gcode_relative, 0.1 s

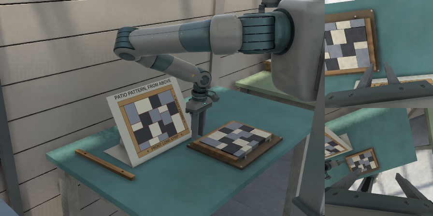R 498 -157 1358, 0 0 -100, 0 -100 0, 128. L 411 235 963, 1 -1 -100, -49 87 -1, 38. Base. Camera -786 847 1628, 87 -32 -38, -35 -94 1

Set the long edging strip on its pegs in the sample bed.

T1 G91 G1 X0.0 Y0.4 Z0.1
T2 G91 G1 X-6.1 Y23.1 Z-0.1
